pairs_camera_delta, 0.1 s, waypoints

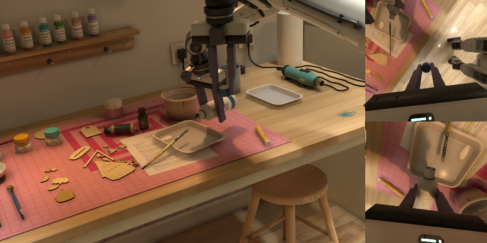R 100 -19 1563, 24 81 53, -72 -22 66, 51. L 101 -79 1203, 9 91 39, 95 4 -31, 29. Camera 678, -9 -91 -40

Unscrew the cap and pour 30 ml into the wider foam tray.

R: position x=+0 y=+0 z=+0 rotation rx=+0.2 ry=+0.0 rz=-0.2 grip=-6 | L: position x=+0 y=+0 z=+0 grip=-6
